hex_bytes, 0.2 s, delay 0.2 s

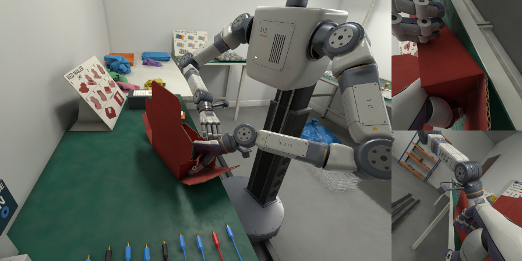R 104 462 668, 9 87 -49, 16 -50 -85, 44, tips 15 18 124, 21 76 125, 4 76 125, -12 77 122, -28 78 108. L 9 472 512, -58 62 -53, 63 -7 -78, 0, tips 15 -40 124, 21 -53 125, 4 -52 126, -12 -51 121, -27 -50 109. Base. Camera 496, 3 52 85, 100 -6 0

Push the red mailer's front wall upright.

7A57166B198B7CA891A7E8008008008008008008008008008007F0800800800800800800800800800800FFF8187717867FC8547CB80282E7D98068147F3800800800800800800
